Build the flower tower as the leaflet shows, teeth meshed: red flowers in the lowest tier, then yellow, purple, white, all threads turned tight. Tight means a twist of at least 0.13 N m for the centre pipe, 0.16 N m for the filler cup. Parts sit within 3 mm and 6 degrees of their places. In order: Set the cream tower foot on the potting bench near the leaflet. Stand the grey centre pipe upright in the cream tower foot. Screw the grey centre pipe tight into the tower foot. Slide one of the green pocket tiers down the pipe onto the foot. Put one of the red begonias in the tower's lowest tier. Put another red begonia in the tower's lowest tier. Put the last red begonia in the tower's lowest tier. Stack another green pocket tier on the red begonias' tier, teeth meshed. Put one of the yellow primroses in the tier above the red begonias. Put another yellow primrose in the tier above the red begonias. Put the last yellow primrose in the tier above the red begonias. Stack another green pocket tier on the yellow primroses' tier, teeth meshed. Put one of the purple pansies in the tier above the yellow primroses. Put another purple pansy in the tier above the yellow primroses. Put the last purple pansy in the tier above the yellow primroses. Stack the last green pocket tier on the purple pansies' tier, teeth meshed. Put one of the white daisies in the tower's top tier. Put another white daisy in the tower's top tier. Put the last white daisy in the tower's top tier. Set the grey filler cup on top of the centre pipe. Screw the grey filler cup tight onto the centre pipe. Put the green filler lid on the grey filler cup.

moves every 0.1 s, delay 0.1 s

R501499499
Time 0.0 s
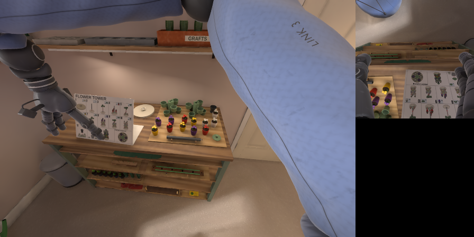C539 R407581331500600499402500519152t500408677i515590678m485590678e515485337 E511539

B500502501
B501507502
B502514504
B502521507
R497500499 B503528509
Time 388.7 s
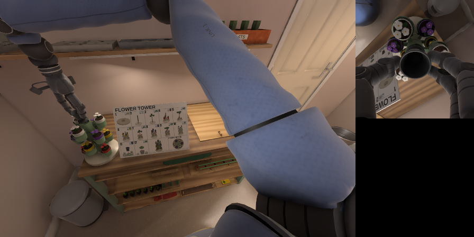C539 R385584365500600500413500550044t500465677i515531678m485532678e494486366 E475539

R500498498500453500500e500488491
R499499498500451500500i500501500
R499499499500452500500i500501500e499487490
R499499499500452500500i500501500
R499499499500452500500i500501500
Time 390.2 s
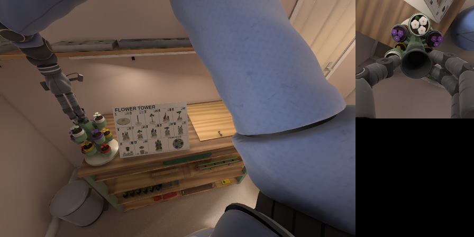C539 R384584365501600499565499424050t500463677i515536678m485536678e490460342 E475539

R499499498500450501500
R500499498501451500500
R500498498501451500500
R499499498500450500500
R500498499500449500500
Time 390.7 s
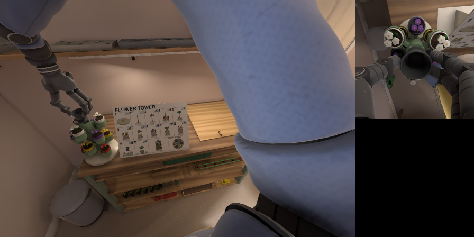C539 R384583365501600500598499521050t500463677i515536678m485536678e486451327 E475539

R500499498500449500500e490491478
R500499498500450500500
R500499498500452500500
R500498499500458500500
R500498499500464500500e497501496
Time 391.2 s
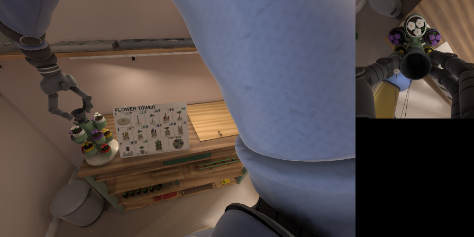C539 R384584365500600501539499592050t500463677i515536678m485536678e481446315 E475539

R500499499500479500500
hold
hold
Rt500505500i500495500m500495500
R500499498500500500500
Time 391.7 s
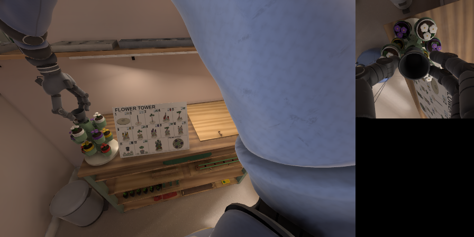C539 R384584365500600501513499599050t500463677i515536678m485536678e482446314 E475539

Rt500501500i500495500m500495500
Ri500495500m500499500
Rt500504499i500499500m500498499
Rt500508498i500498499m500496499
Rt500511497i500496498m500493498
Ri500495498
R500498499500505500500t500510498i500495499
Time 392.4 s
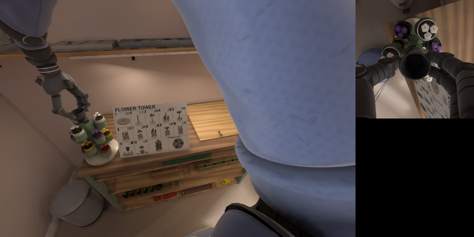C539 R384584365500600500513500599041t500466676i515529677m485532678e482446315 E475539

R500498499500524500500
R500498499500543501500
R500498500500550501500m500492499
R500498499500551500500
R500498499500550500500
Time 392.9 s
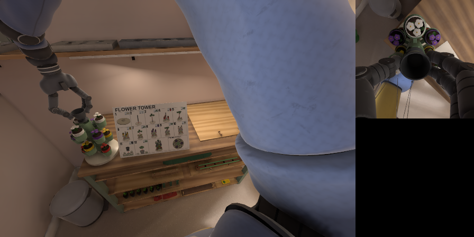C539 R384584365500600500564500577041t500467677i515529678m485532678e485449323 E475539

R500499498500550500500
R500499498500551500500
R499499498500550500500
R499499498500550500500e502516522
R499499498500551500500
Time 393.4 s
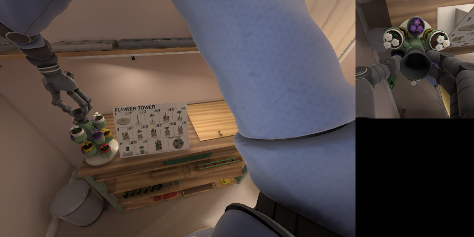C539 R384584365501600500598499479041t500467677i515530678m485532678e490457339 E475539

R499499497500550500500
R498499498500550500500e502518520
R498499498500551501500
R498499497500551500500
R498499498500551500500e499519517
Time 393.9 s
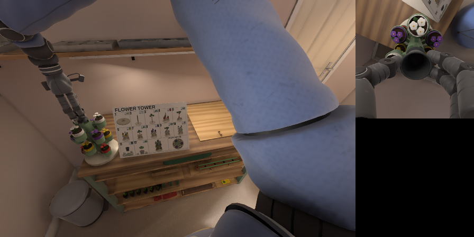C539 R385584365500600499546499411041t500468677i515530678m485532679e492465348 E475539

R497499498501551500500
R497499498501549500500
R497499498500548500500
R498499499500549500500e498517512
R498499499500549500500
